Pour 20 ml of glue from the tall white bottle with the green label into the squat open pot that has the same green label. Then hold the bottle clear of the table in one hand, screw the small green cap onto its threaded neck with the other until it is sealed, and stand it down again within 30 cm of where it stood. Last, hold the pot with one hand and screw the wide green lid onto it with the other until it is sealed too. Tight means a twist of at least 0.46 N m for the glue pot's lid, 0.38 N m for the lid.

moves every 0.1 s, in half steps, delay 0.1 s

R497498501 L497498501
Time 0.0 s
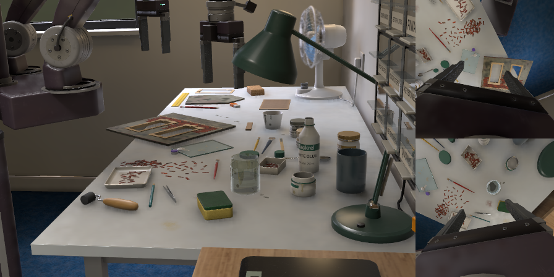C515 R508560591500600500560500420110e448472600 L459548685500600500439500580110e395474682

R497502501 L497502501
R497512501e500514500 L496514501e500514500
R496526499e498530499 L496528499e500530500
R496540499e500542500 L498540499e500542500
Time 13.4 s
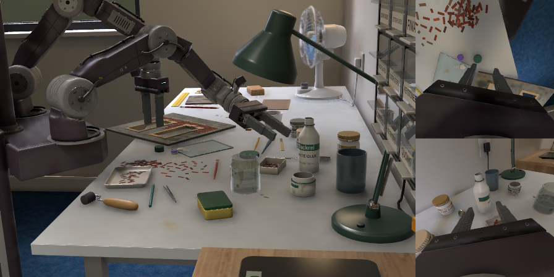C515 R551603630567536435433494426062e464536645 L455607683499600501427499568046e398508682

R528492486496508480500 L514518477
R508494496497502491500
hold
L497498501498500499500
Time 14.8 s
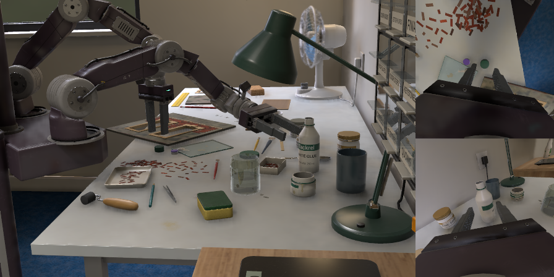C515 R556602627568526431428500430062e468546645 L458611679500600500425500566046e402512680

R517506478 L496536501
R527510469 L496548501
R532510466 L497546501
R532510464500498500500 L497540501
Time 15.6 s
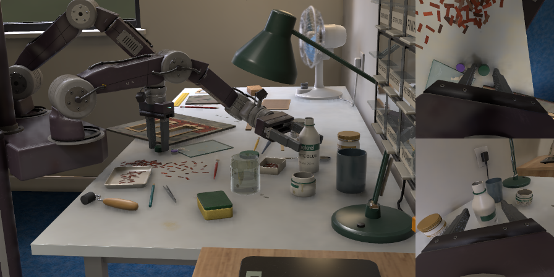C515 R568606616568526431429500430088e474553639 L457624679500600500425500566046e407517680

hold
hold
hold
R496498501500500500460 L497498501500500500460
R496498501500500500460 L498498499500500500460
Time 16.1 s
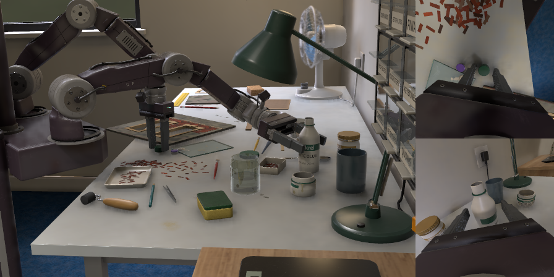C515 R569607614568526431429500430088e475554638 L457624679500600500425500566046e407517680

R497496501500500500460 L498500499500500500460
R498496499500500500460 L498500499500500500460
R498496499500500500490 L497498501500500500490
R498496499500500500490 L497498501501500498490
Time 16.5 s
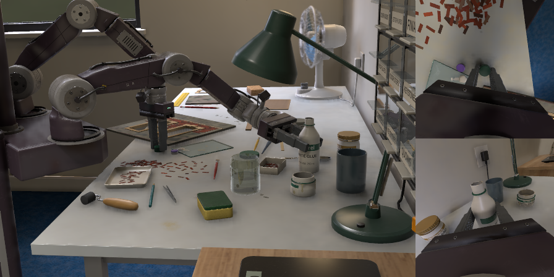C515 R569607614568526431429500430054e475554638 L457624679500600500425500566029e407517680

R496486501500500500490 L497490501501500498490
R496468501 L498476499
R489450494506502502500 L501458498500502500500
R476440484515508507500 L504440495501506498500
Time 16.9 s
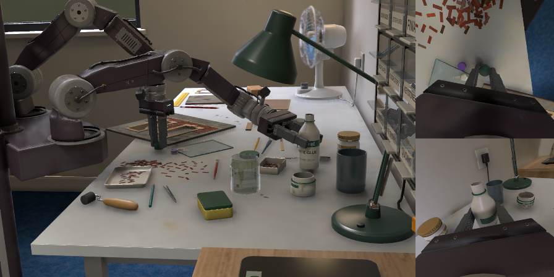C515 R569603614568527431429500430054e474552637 L458621679500600500425500566029e406515680

R462444475524514510500 L516430488500512494500
R453464470532518512500 L527428481501522490500
R454482466535522509500 L542430474502528486500
R459492464534526507500 L552434468503534484500
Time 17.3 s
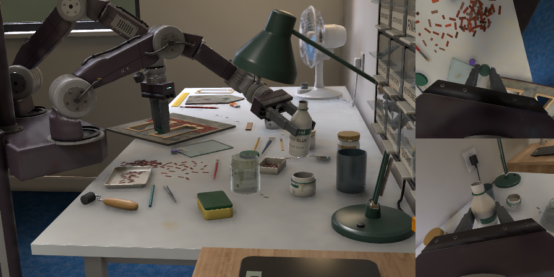C515 R561594609559544432422507438054e470535633 L462607676506600501433504574029e401511679

R467496464532528504500 L555438467504536482500
R477498465532528500500 L555438465504536480500
R488502467532528498500 L555438465505536478500
R496504465531530495500 L555438465507534479500
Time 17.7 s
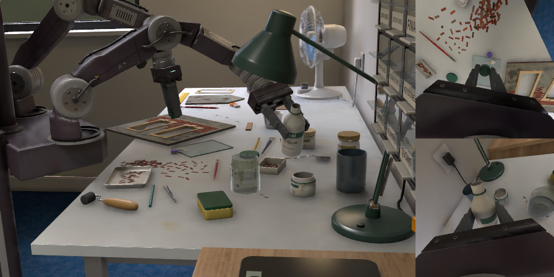C515 R555594602545561434412519457054e469529627 L474594669519598500455508589029e400510676

R505506466527530494500 L557436466507534479500
R511510466526530491500 L557436466508532482500
R515510467526530490500 L555438465509532480500
R517510468526530490500 L555436465509532480500
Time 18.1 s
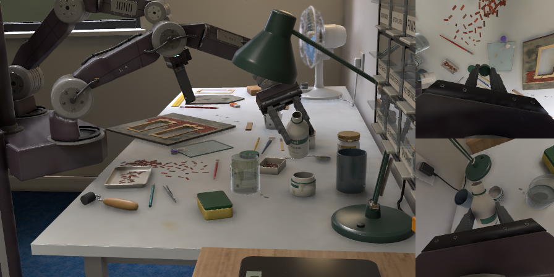C515 R557597595534572439406530483054e473532622 L487580661532595500480507598029e401512673

R516514469527526488500 L553438466509530480500
R517522472530522486500 L550440468508526482500
R514526477530516486500 L543450472507522483500
R510530482528510486500 L531462481505516485500
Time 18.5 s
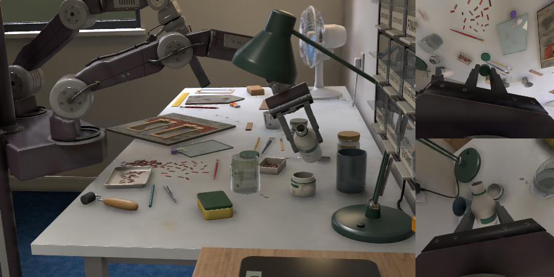C515 R561601588530581450408538508054e477539615 L498568654544590497501502600029e406516670

R506524489518506489500 L518474489503510490500
R499508497508502494500 L506486496
hold
R497496501
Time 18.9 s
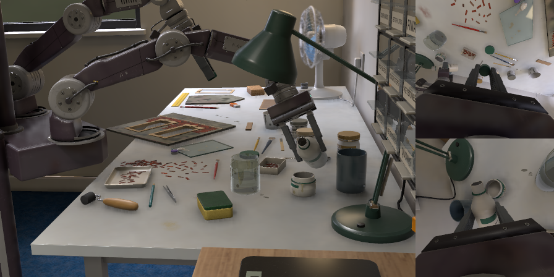C515 R562605586533584458411543516054e477537611 L502564652548588496508500600029e408520668

R496496501502500501500
hold
R498496499
hold
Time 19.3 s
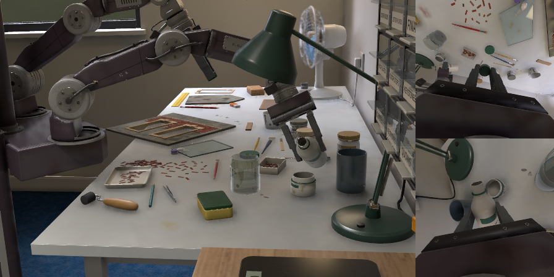C515 R562605586533585458411542516054e477537611 L502564652548588496507500600029e408520668

hold
hold
hold
hold
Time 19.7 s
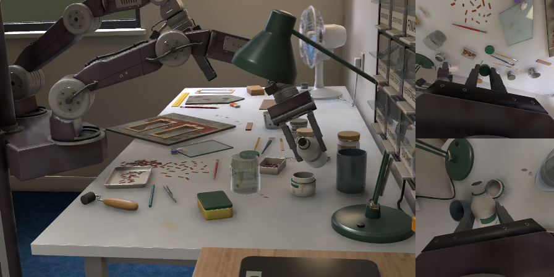C515 R563606586533585458411542516054e477537610 L502564652548588496507500600029e408520668

hold
hold
hold
hold
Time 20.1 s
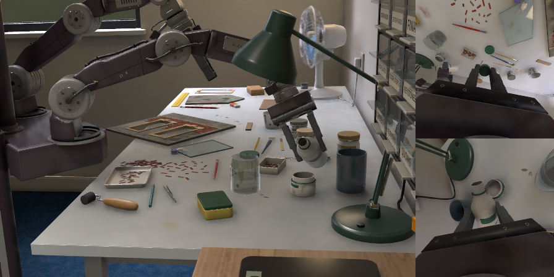C515 R563605586533585458411542516054e477537610 L502564652548588496507500600029e408520668

hold
hold
hold
hold
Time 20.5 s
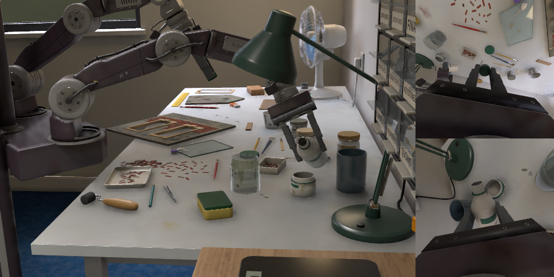C515 R563605586533585458411542516054e477537610 L502564652548588496507500600029e408520668

hold
hold
hold
hold
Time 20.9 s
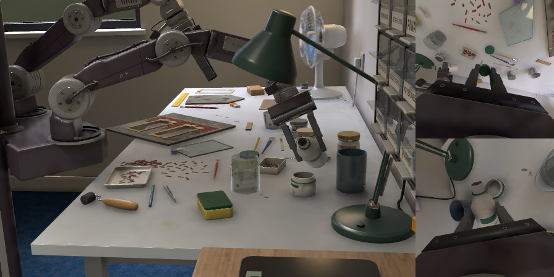C515 R563605586533585458411542516054e477537610 L502564652548588496507500600029e408520668

hold
hold
hold
hold
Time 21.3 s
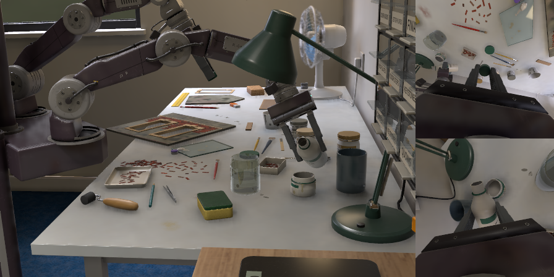C515 R563605586533585458411542516054e477537610 L502564652548588496507500600029e408520668

hold
R499502504508500494500
R502508507518500489500
R502512507527500488500
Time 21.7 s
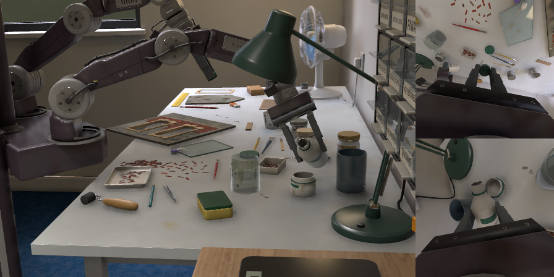C515 R563606587535585461412544517054e477536610 L502564652548588496507500600029e408520668

R501512509530500486500 L496498499501500498500
R501512509530500484500
R499512508530500484500
R500510506530500484500
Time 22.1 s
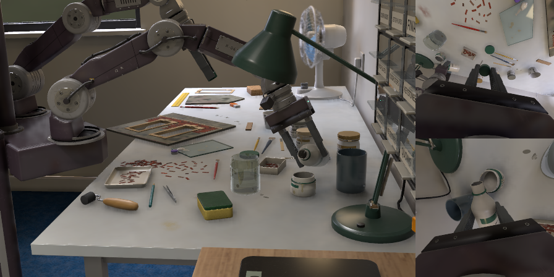C515 R564610588544587479417548527054e474530605 L502564651548587497507500600029e408519668

R500506506530500484500
R499496504528498486500
R497490501523498488500
R497490501514500494500
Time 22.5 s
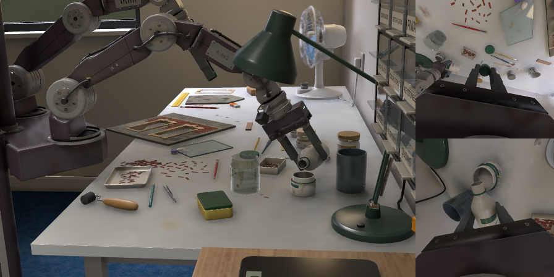C515 R564611589553585497422550537054e471526599 L502564651548587497507500600029e408519668

hold
hold
hold
hold
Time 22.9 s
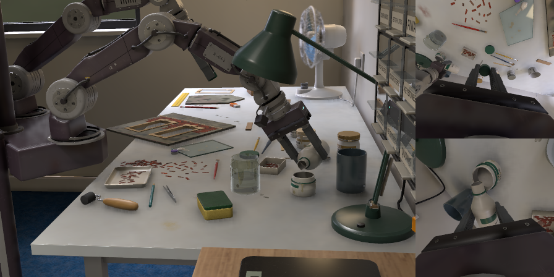C515 R564611589554584500423550539054e470525597 L502564652548587497507500600029e408519668

hold
R497494501506500496500
R497490501510500495500
R498488499511500493500
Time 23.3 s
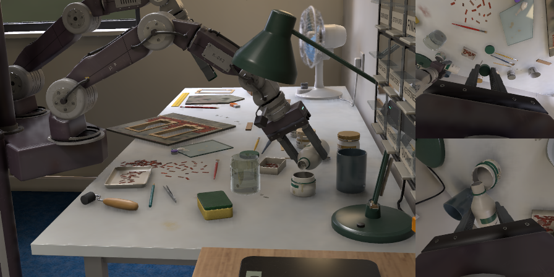C515 R564611590556583502423550540054e470525597 L502564651548587497507500600029e408519668

R498488499511500493500
R498492499508500496500
hold
R497496501
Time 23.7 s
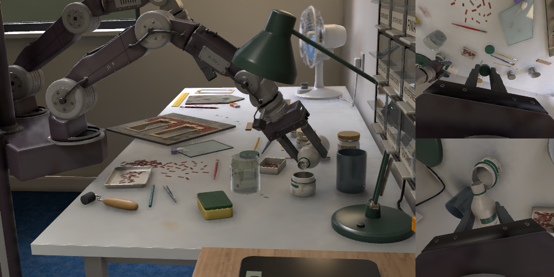C515 R565609589558581507425550544054e469524595 L502564651548587497507500600029e408519668

hold
hold
hold
hold
